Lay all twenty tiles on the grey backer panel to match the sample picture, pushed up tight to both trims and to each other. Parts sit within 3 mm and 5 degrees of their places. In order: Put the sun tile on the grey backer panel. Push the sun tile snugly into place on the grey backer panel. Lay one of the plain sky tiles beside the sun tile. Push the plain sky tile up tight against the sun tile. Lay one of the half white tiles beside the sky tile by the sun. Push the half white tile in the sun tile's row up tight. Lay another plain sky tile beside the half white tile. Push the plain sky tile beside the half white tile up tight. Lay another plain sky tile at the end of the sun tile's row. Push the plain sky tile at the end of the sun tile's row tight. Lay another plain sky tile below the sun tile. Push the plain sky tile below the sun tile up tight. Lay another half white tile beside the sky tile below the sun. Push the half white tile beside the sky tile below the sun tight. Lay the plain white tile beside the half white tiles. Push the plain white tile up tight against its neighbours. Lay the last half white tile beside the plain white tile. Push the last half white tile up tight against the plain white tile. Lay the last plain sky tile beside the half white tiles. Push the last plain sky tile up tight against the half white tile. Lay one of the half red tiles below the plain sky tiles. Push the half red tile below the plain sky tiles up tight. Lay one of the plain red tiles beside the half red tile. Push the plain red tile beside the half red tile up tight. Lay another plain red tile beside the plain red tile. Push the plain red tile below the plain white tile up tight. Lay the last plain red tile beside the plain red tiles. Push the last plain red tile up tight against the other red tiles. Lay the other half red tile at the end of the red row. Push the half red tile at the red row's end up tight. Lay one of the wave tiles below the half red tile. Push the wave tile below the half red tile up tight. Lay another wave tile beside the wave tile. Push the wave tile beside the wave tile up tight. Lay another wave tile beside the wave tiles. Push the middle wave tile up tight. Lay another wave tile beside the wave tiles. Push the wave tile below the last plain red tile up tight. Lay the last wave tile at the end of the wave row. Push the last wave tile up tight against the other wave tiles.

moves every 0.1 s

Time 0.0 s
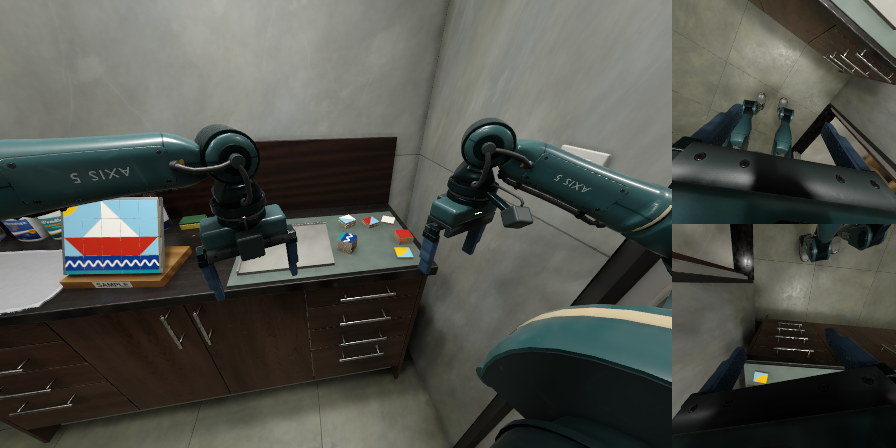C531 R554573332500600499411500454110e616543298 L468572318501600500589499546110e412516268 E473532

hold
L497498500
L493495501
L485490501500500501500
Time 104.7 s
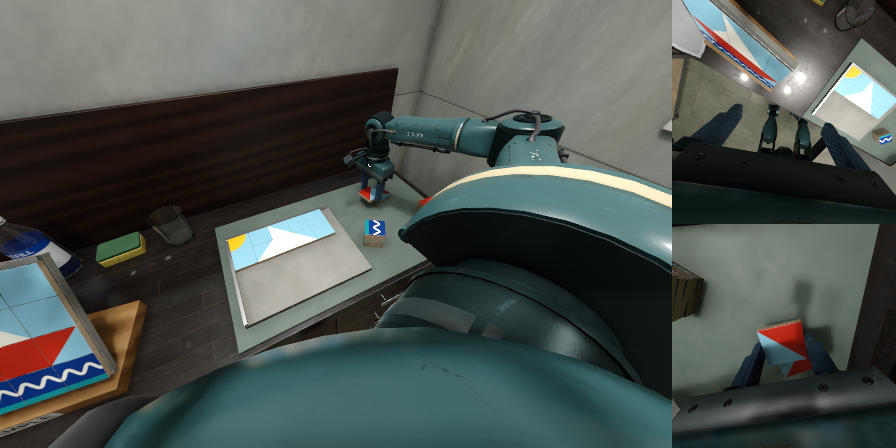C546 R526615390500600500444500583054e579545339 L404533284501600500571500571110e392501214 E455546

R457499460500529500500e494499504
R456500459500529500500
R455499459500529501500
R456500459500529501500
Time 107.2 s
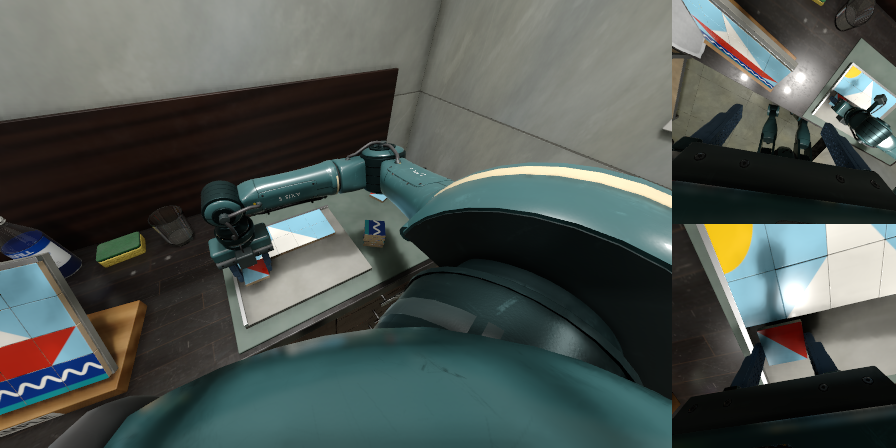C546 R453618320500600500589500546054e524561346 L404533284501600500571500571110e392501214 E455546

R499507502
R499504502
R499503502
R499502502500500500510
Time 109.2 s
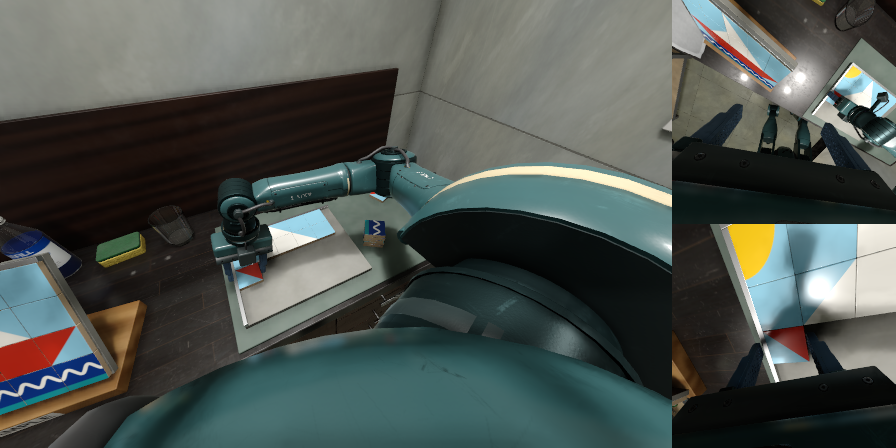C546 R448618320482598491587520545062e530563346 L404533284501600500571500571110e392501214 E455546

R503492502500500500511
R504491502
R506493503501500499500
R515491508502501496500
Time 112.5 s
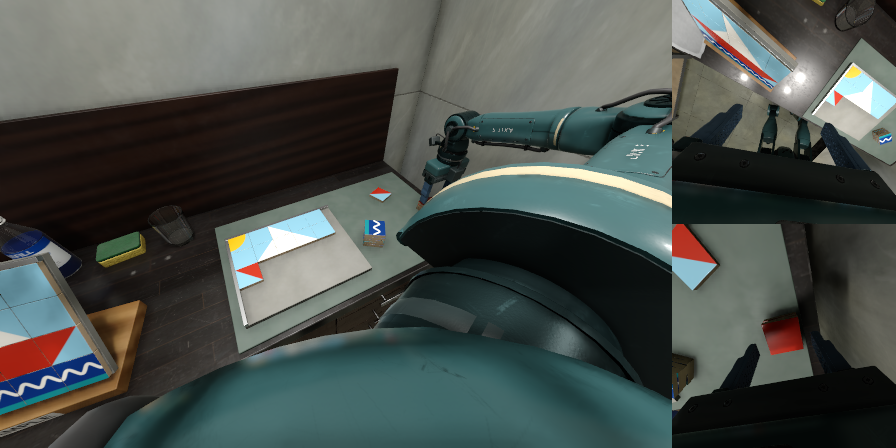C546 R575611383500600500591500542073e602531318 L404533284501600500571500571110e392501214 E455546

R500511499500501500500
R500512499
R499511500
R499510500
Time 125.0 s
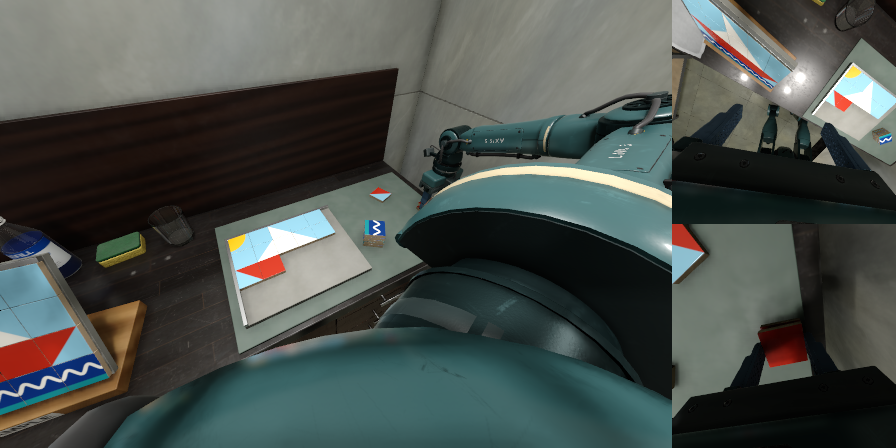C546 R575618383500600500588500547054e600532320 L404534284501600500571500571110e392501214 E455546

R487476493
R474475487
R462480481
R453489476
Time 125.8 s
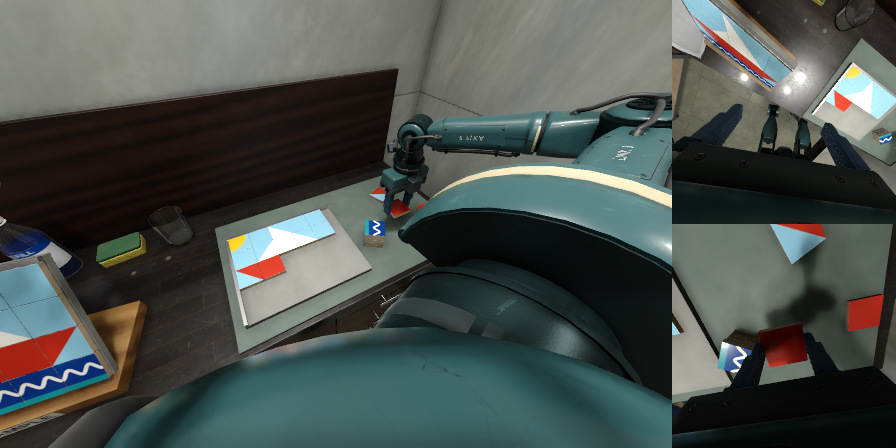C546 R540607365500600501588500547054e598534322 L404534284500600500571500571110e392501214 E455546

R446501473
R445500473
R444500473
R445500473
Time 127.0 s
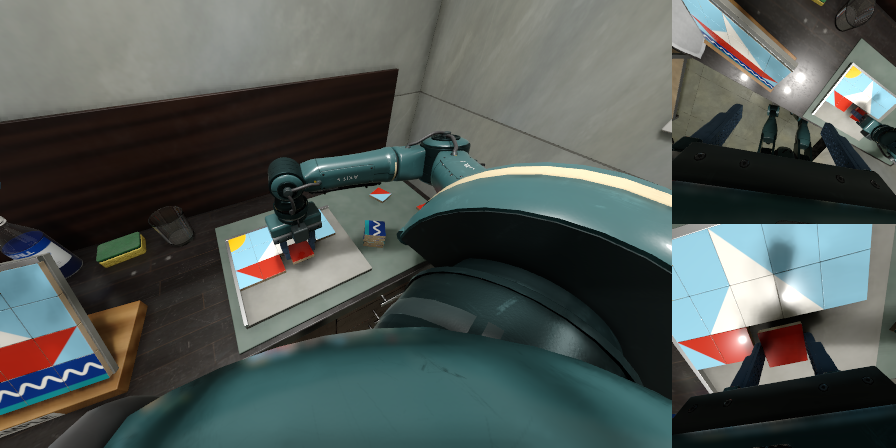C546 R479614334500600500589500546054e552557348 L404534284501600500571500571110e392501214 E455546

hold
R500500500
hold
hold
R500504500
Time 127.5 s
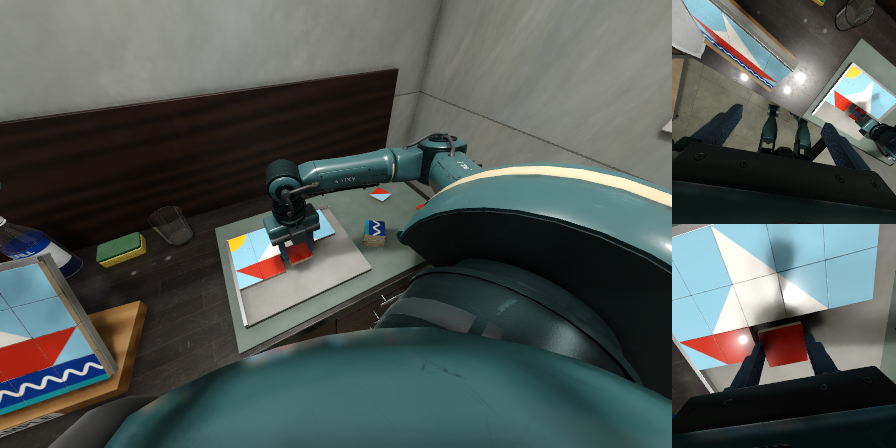C546 R477615333500600500589500546054e551557348 L404534284501600500571500571110e392501214 E455546

R499508500
R499510501
R499510502
R499507502
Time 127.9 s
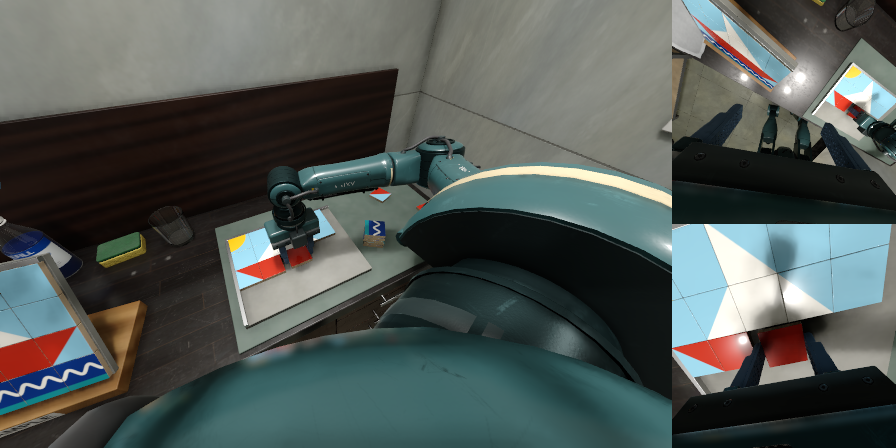C546 R477619334500600500589500546054e551559347 L404534284501600500571500571110e392501214 E455546

R499505502
R499503502
R499501502500500500510
R499501502501500500507
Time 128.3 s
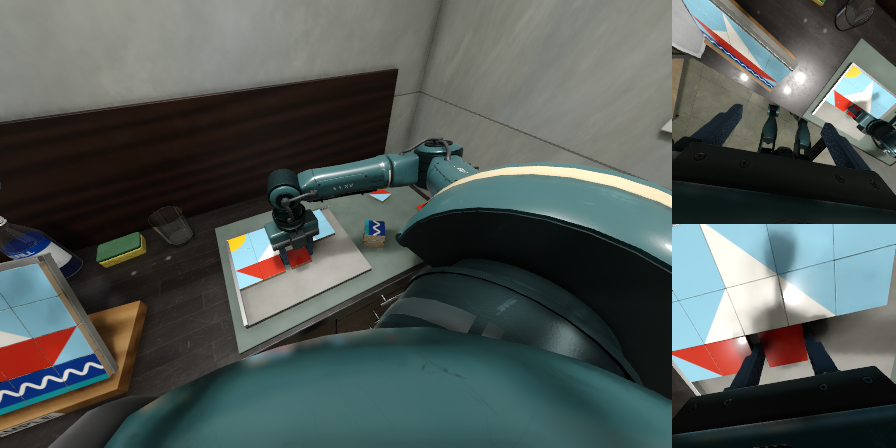C546 R477620334500600500589500546054e550559347 L404534284501600500571500571110e392501214 E455546

hold
hold
R500499500499500501500
R500497499496500506500
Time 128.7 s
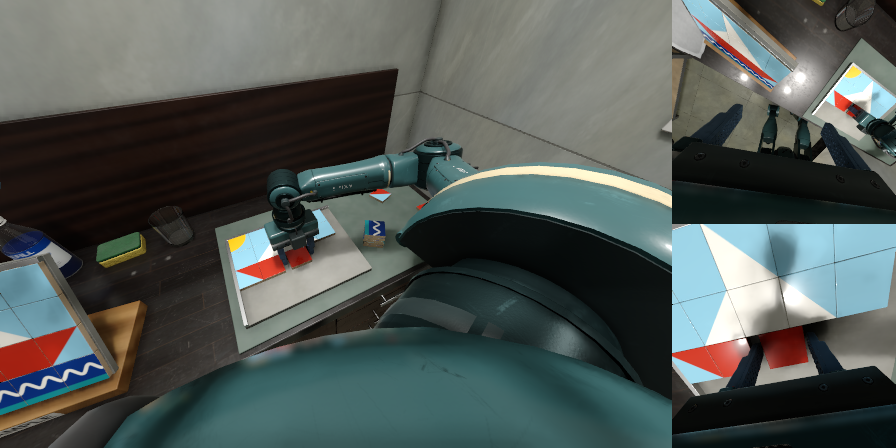C546 R476620335500600500589500546061e550559347 L404534284501600500571500571110e392501214 E455546

R500495499494500511500
R499495499494500512500
R496496498496500510500
R492498498498500505500
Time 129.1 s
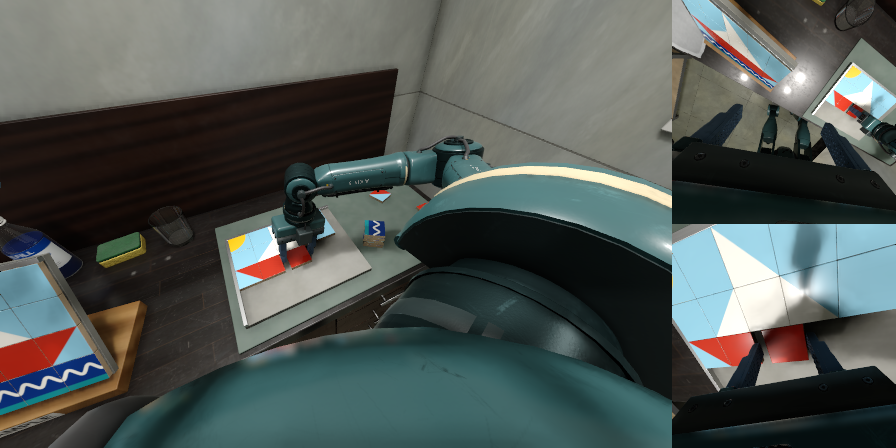C546 R476618334484598492587518545061e559558346 L404534284501600500571500571110e392501214 E455546

R490500497
R491500497e492500503
R495500498e495499502
R497500499e498500501
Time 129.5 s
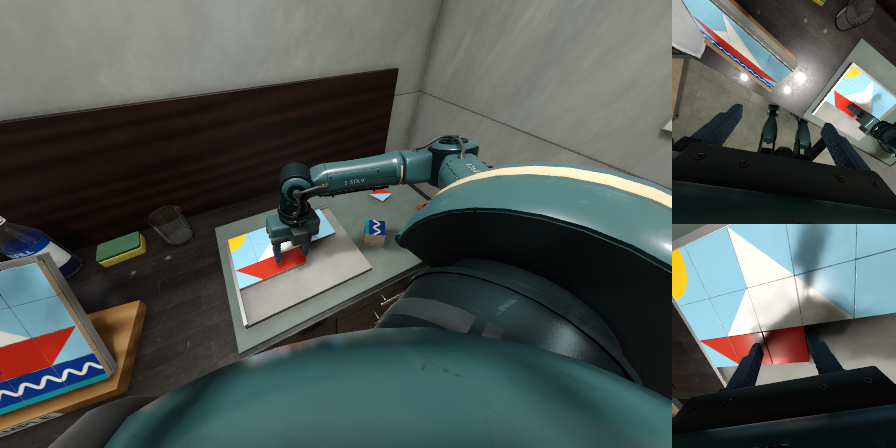C546 R472618333483598491587519545061e556558346 L404534284501600500571500571110e392501214 E455546

Re500498501
hold
hold
R501496501
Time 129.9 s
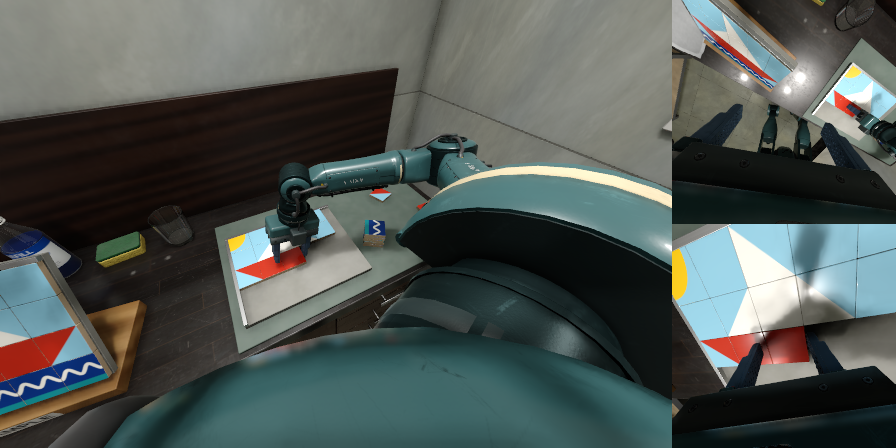C546 R472618333483598491587519545062e556557347 L404533284501600500571500571110e392501214 E455546

R503492502500500500511
R504491502
R506491503500500499500
R515488507502500496500
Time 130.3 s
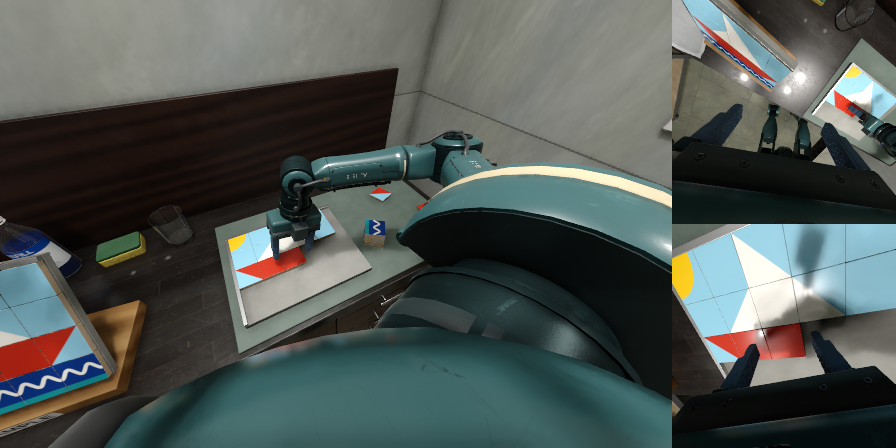C546 R474614334484598491587519545073e557556347 L404533284501600500571500571110e392501214 E455546

R525485513503501494500
R538486519503501493500
R549488523504500492500
R554493525504500493500
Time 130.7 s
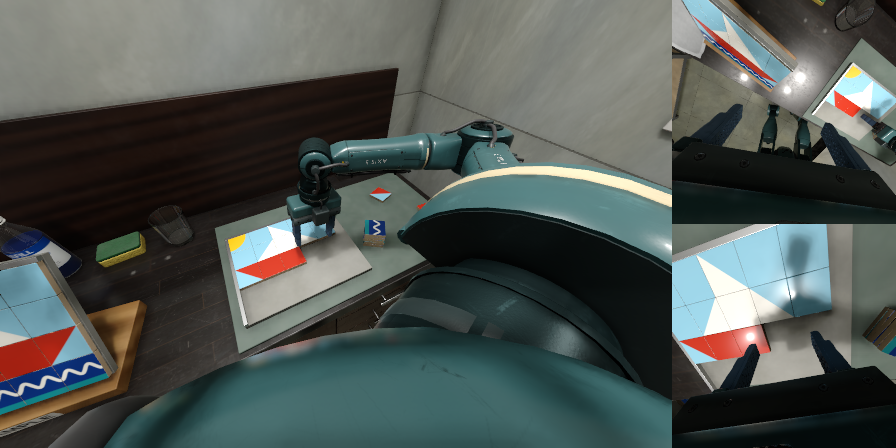C546 R490608342494600497589507545073e568550344 L404533284501600500571500571110e392501214 E455546

R555497526503501494500
R555500526501501496500
R555500526501501497500
R554500526
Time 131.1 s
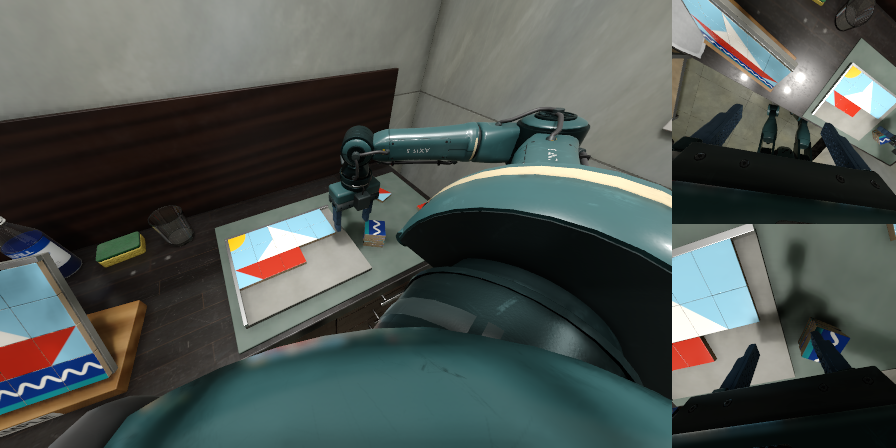C546 R514608353500600500590500544073e586541335 L404533284501600500571500571110e392501214 E455546

R553500525
R553500525
R553500525
R553501525499501500500e516489480
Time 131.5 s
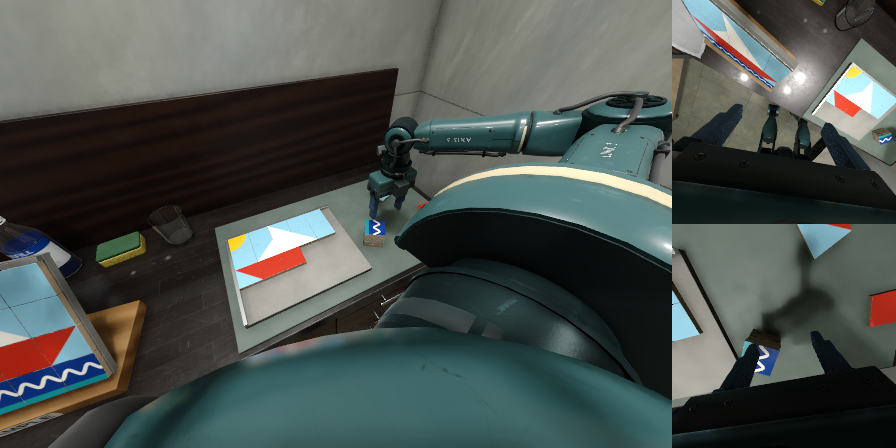C546 R538608365500600500590500544073e597533324 L404533284501600500571500571110e392501214 E455546

R553502525e512493484
R553505525e509495487
R552510524
R547513523
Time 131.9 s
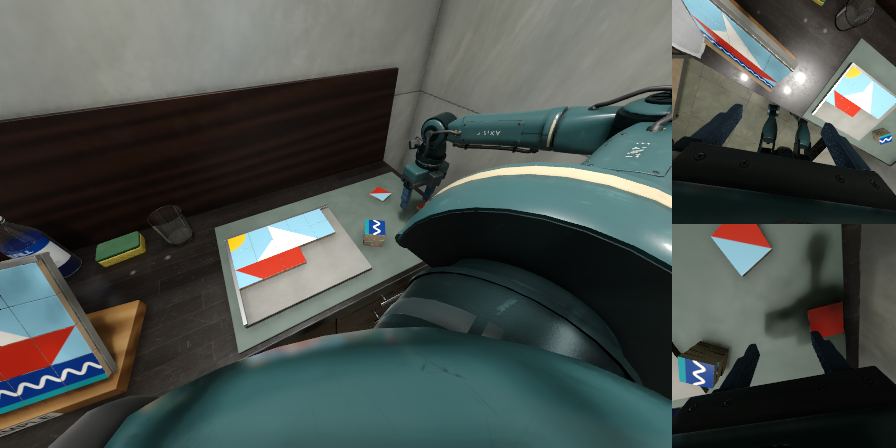C546 R561610376499600500590501543073e601530318 L404533284501600500571500571110e392501214 E455546

R540514520500501499500
R529513513
R517509508
R508504504
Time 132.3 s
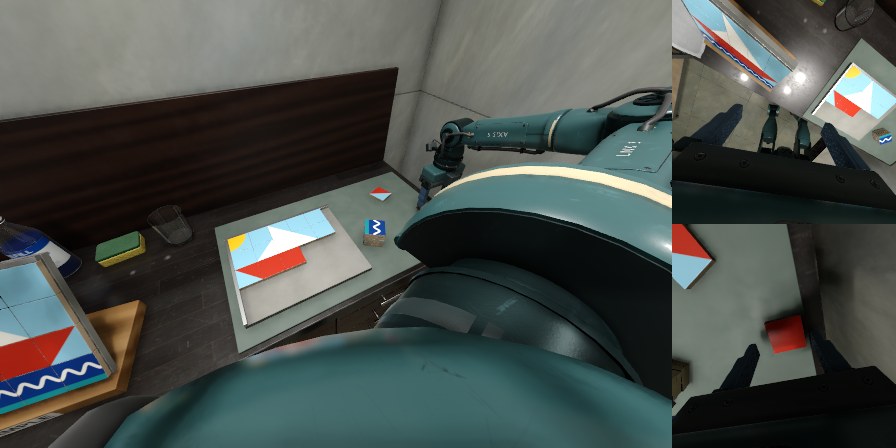C546 R574615382500600499591500542073e600531319 L404533284501600500571500571110e392501214 E455546

hold
hold
hold
hold
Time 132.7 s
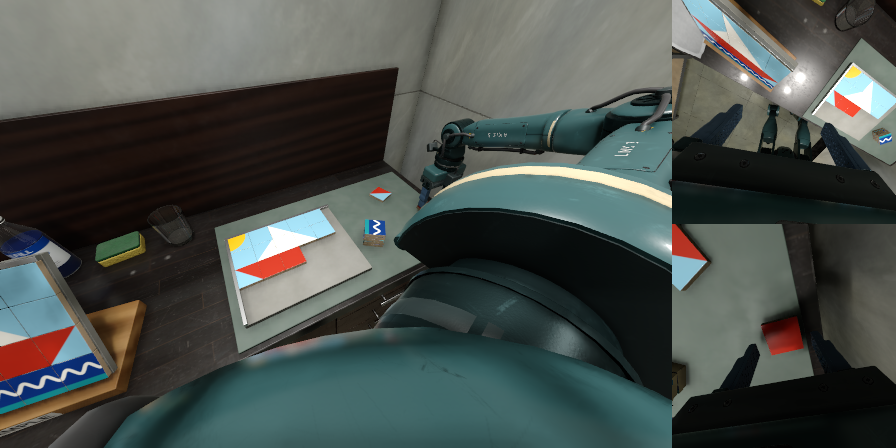C546 R575615383500600500591500542073e600531319 L404533284501600500571500571110e392501214 E455546

R500506500500499500500
R499511499500498500500
R499512499500498500500
R500511500
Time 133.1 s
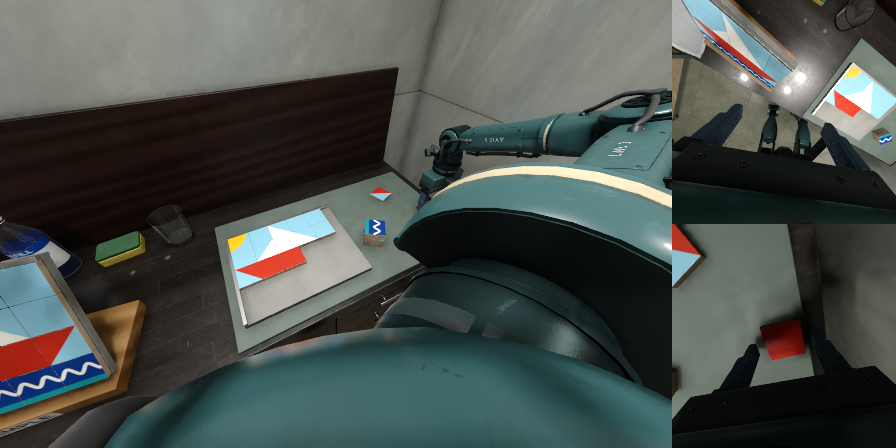C546 R575619383500600500590500544073e600532320 L404533284501600500571500571110e393501214 E455546

R500509500
R499508500
R500505500
R500503500
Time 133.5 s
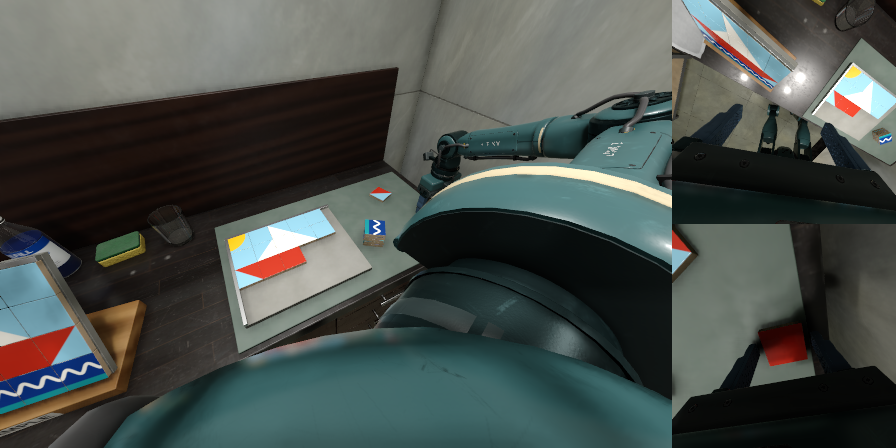C546 R575622383500600500590500544073e599532321 L404533284501600500571500571110e393501214 E455546

hold
hold
R500500500500500500473
hold
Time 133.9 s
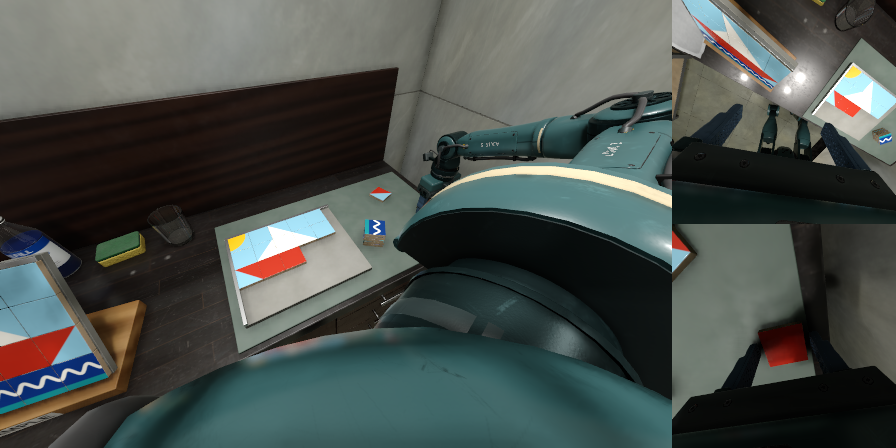C546 R575623383500600500590500544065e599532322 L404533284501600500571500571110e392501214 E455546

hold
hold
hold
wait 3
R500493500
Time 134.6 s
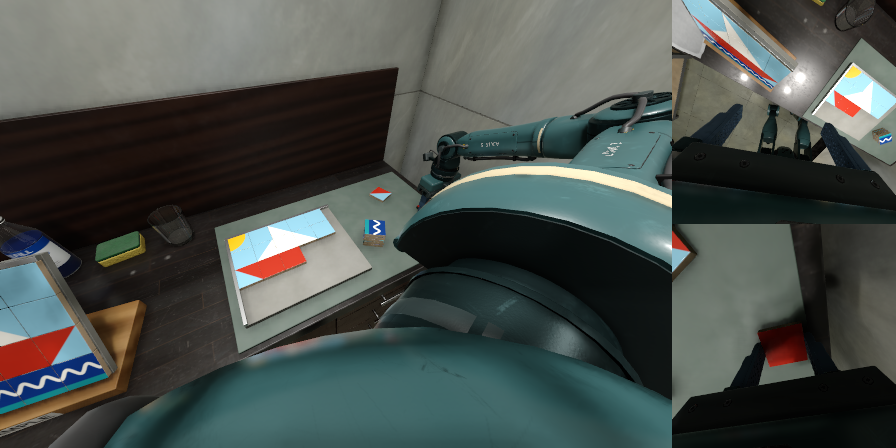C546 R575623383500600500590500544054e599532322 L404533284501600500571500571110e393501214 E455546

R499485500
R494477497
R487471493
R475472487
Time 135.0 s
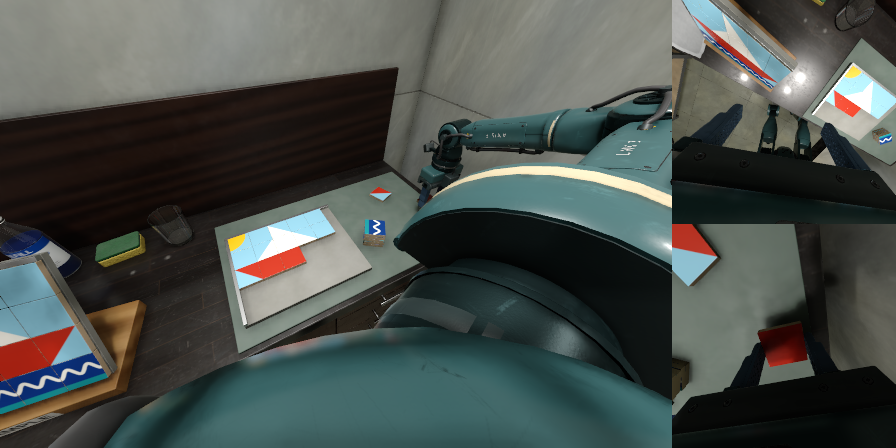C546 R573615382500600500590500544054e601530318 L404533284501600500571500571110e392501214 E455546

R462477481e503500496
R452486477e500504501
R448495475500500500500
R445500473
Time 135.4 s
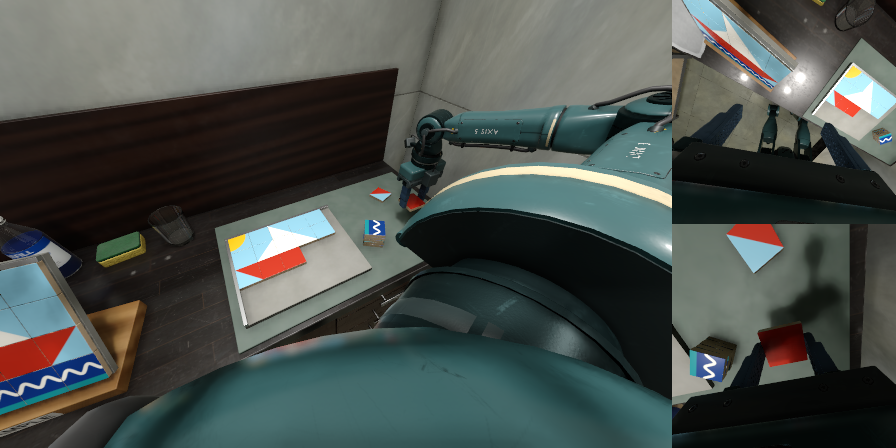C546 R555607373500600500590500544054e601531319 L404533284500600500571500571110e392501214 E455546

R445501473500499501500
R445500473
R445500473
R446500474
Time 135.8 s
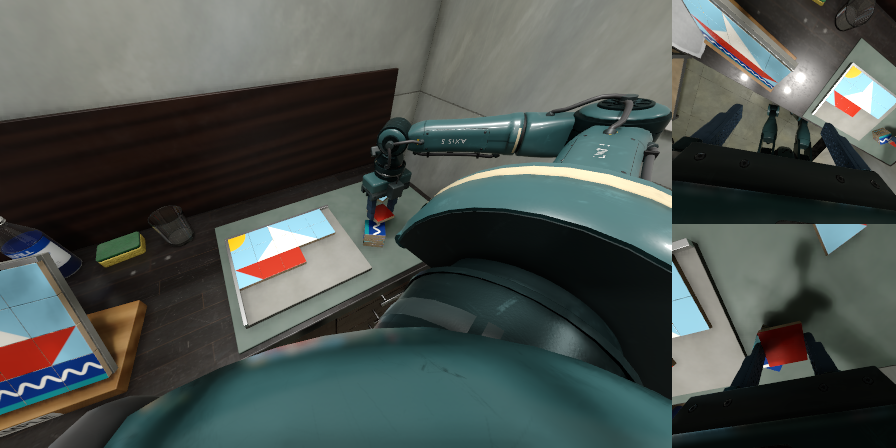C546 R528607359500600500589500545054e594536328 L404533284500600500571500571110e392501214 E455546

R445500473
R445501472
R446502473
R451508476e459520523
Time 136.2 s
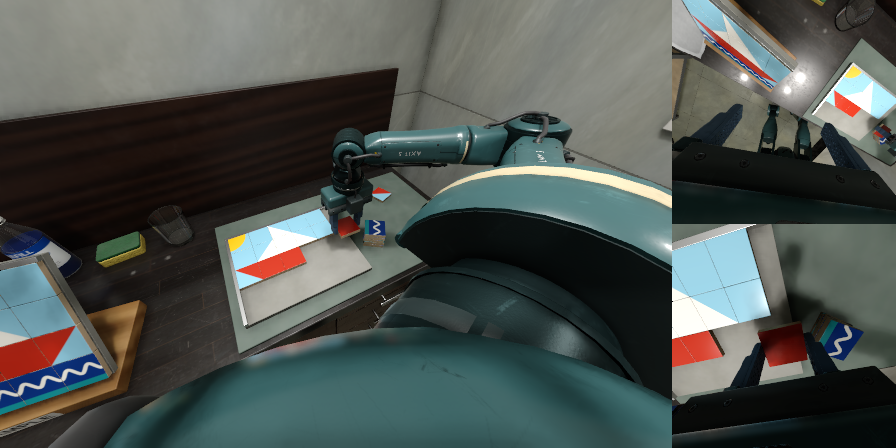C546 R504607347500600500589500546054e578546339 L404533284500600500571500571110e392501214 E455546

R456515479e459517519
R469517485
R483514491
R492508495500499501500
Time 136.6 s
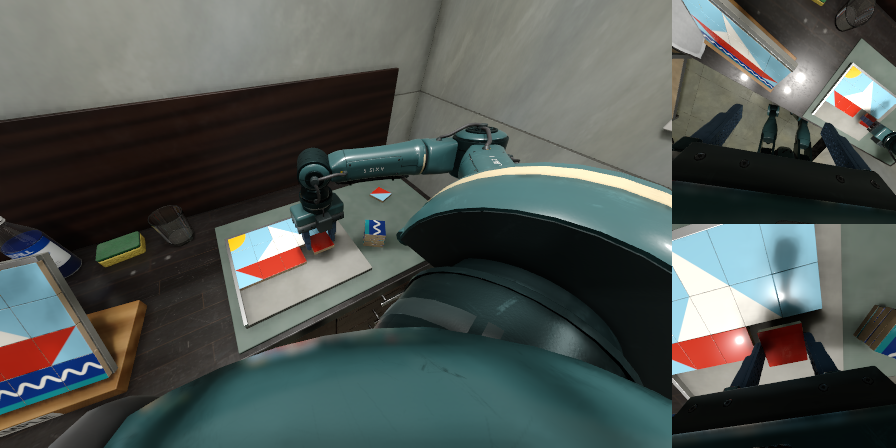C546 R491613340501600500589500546054e565552345 L404533284501600500571500571110e393501214 E455546

hold
R500500500
hold
hold
R500504500
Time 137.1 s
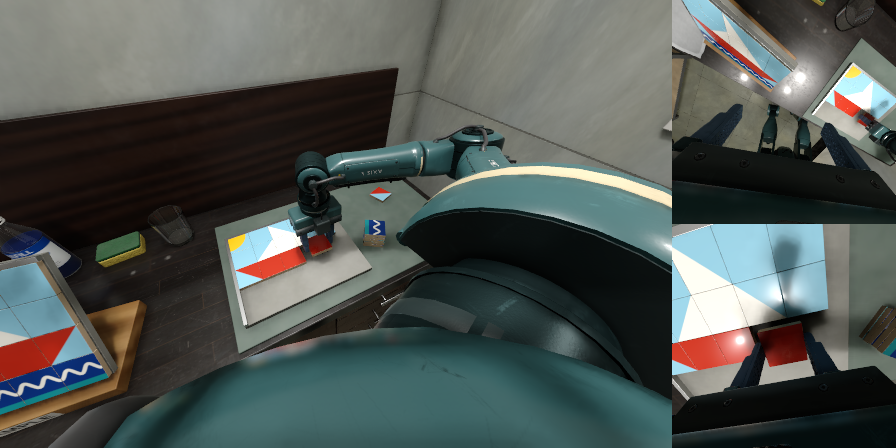C546 R489614340500600500589500546054e564553345 L404533284501600500571500571110e392501214 E455546

R499508500
R499509500
R499509501
R499508502
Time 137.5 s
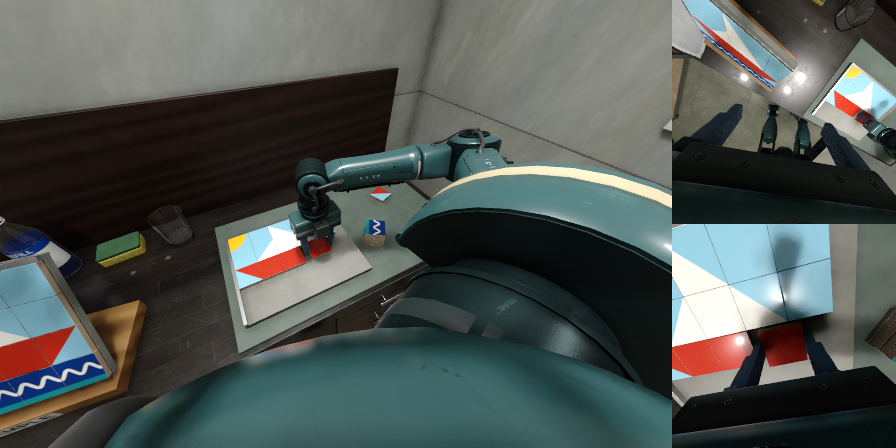C546 R489618340500600500589500546054e563554345 L404533284501600500571500571110e392501214 E455546

R499505502
R499502502
R499501502500500500510
R499501502501500500507
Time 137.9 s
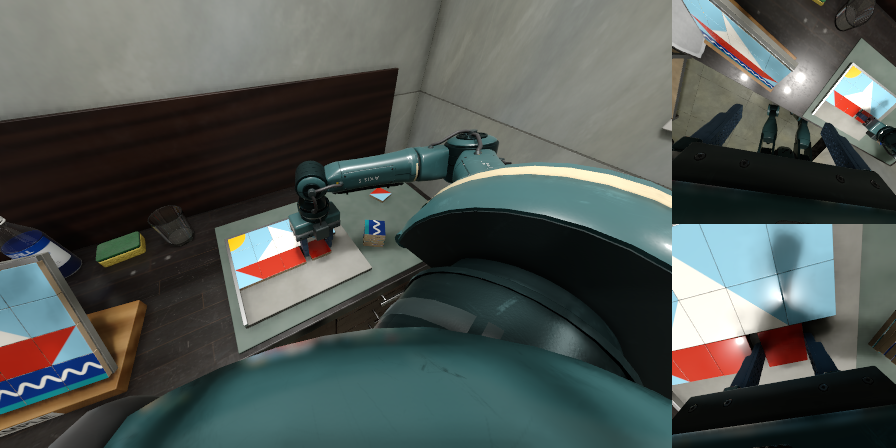C546 R489620340500600500589500546054e563555345 L404533284501600500571500571110e392501214 E455546

hold
hold
R500499499499500501500
R500497499496500506500
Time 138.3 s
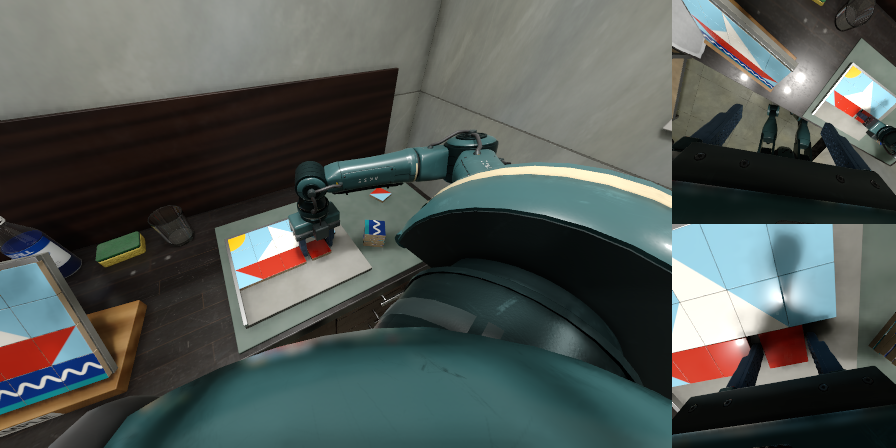C546 R489620341499600500589501546061e563555345 L404533284501600500571500571110e392501214 E455546

R500495500494499511500
R499495499494500512500
R496496498495500509500
R492498498498500505500
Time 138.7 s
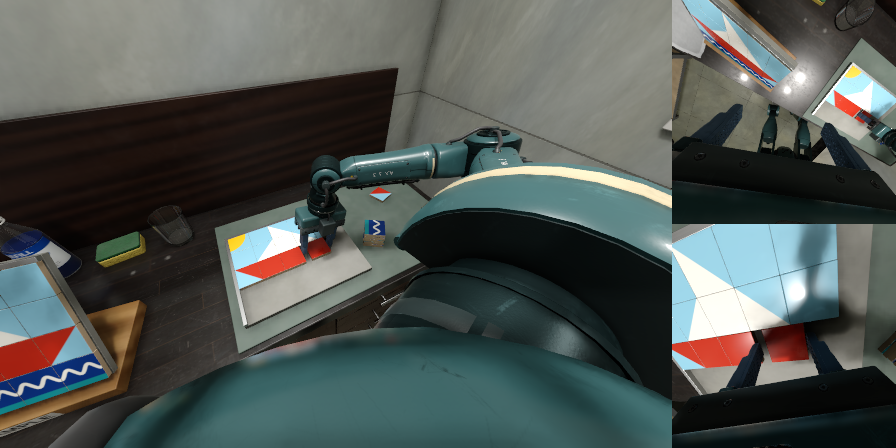C546 R488618340484598491587518545061e570552343 L404533284501600500571500571110e392501214 E455546

R490500497
R492501497
R494500498
hold
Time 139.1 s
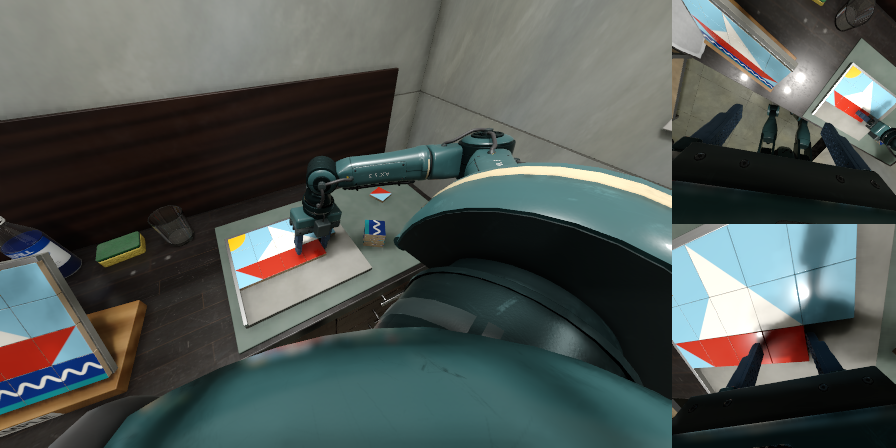C546 R485618339483598491587519545061e568554344 L404533284501600500571500571110e392501214 E455546

hold
hold
R501496501
R503492502500500500510
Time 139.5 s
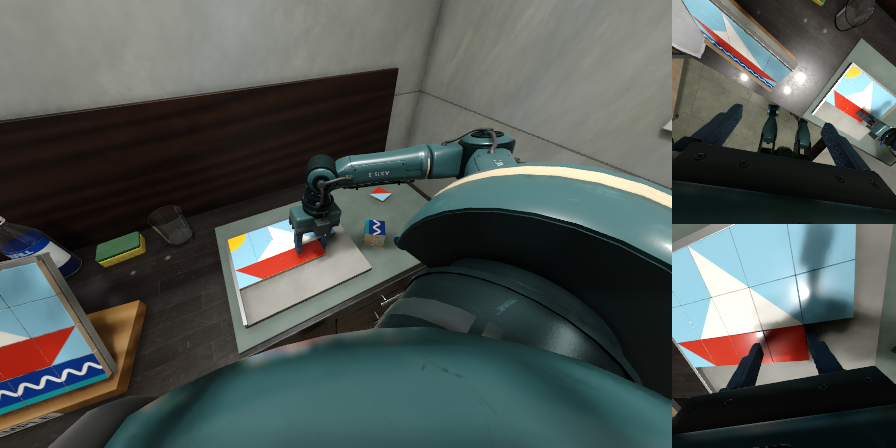C546 R485617339483598491587519545061e568553343 L404533284501600500571500571110e392501214 E455546

R503493502
R502497501501500499500
R501498500502500496500
R501498500502500494500
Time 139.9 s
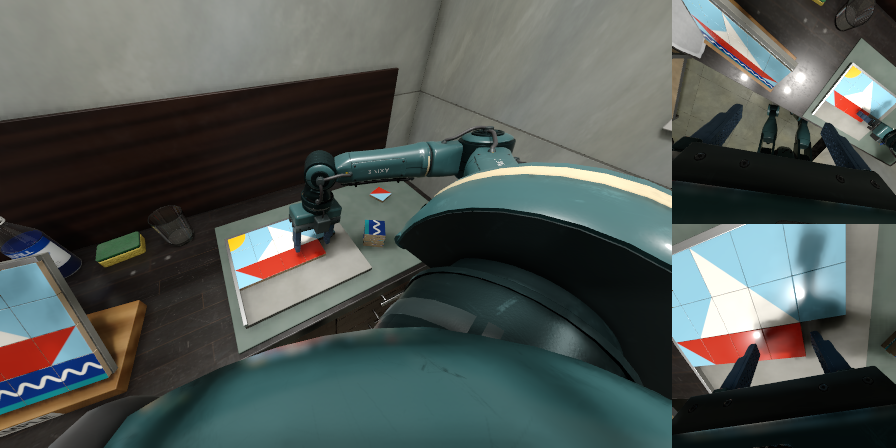C546 R485615340487599493588515546072e568553344 L404533284501600500571500571110e392501214 E455546

R502498503503500493500
R506498506504500493500
R514499514504498493500
R522500525503495494500
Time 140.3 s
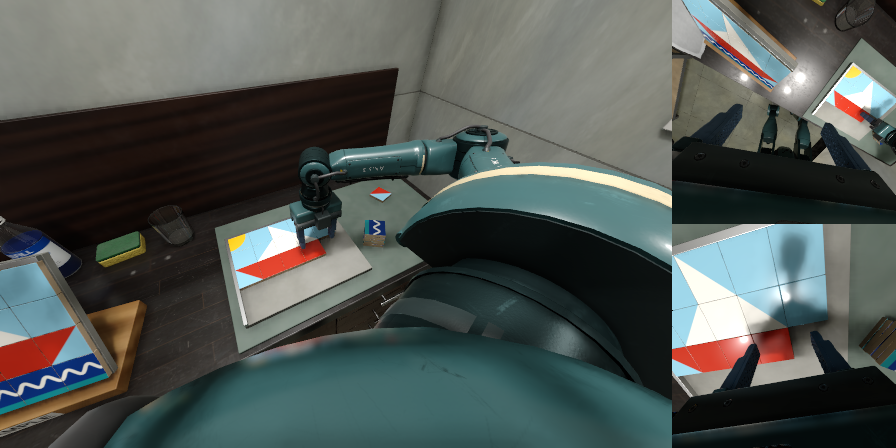C546 R490614344497600499587503548072e565553345 L404533284501600500571500571110e393501214 E455546

R532500537502493496500
R539500544501492498500
R542500547500491499500
R543500549500491499500
